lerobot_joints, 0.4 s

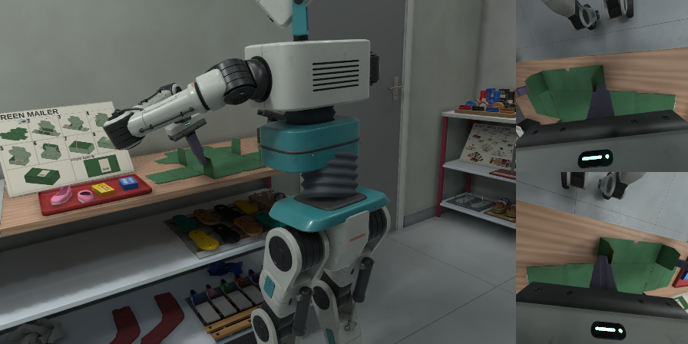R joints 87 48 -95 114 -86 66 -115, 413 -107 910, 1 34 -94, 2 94 34, 0. L joints 55 51 -55 112 86 -87 52, 421 164 911, 0 -35 -94, 2 94 -35, 0. Torso joints 373. Base. Camera -816 770 1253, 80 -54 -28, -57 -82 -6
{"right_j1.pos": 87.2, "right_j2.pos": 48.3, "right_j3.pos": -95.0, "right_j4.pos": 113.9, "right_j5.pos": -86.4, "right_j6.pos": 65.9, "right_j7.pos": -114.9, "right_grip.pos": 0, "left_j1.pos": 55.4, "left_j2.pos": 51.5, "left_j3.pos": -54.9, "left_j4.pos": 111.9, "left_j5.pos": 85.5, "left_j6.pos": -87.3, "left_j7.pos": 51.9, "left_grip.pos": 0, "t1.pos": 372.6, "forward.pos": 0.0, "left.pos": 0.0, "turn_left.pos": 0.0}

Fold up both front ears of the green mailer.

{"right_j1.pos": 88.0, "right_j2.pos": 35.3, "right_j3.pos": -97.5, "right_j4.pos": 109.3, "right_j5.pos": -90.8, "right_j6.pos": 69.1, "right_j7.pos": -105.0, "right_grip.pos": 0, "left_j1.pos": 58.7, "left_j2.pos": 40.8, "left_j3.pos": -61.2, "left_j4.pos": 110.9, "left_j5.pos": 77.1, "left_j6.pos": -91.8, "left_j7.pos": 61.4, "left_grip.pos": 0, "t1.pos": 371.7, "forward.pos": 0.1, "left.pos": 0.0, "turn_left.pos": 0.0}
